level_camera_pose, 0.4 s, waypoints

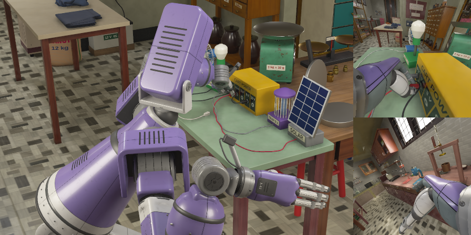R 254 699 1072, 61 49 63, 76 -12 -64, 96, tips 15 -12 123, 21 106 124, 4 106 125, -13 107 122. L 206 978 2224, 52 79 31, 51 0 -86, 1, tips 11 -35 124, 16 -57 125, 6 -45 63, -10 -43 56. Base. Camera 1030, -1 44 90, 100 3 0
R563675518561549563576488436096t500500500i500500500m500500500r500500500 L551744806552579531551500414001t500500500i500500500m500500500r500500500 B500500500

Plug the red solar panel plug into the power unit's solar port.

R564675518 L554745806549579537560500420000t510459477i509539475m500500501r500500501
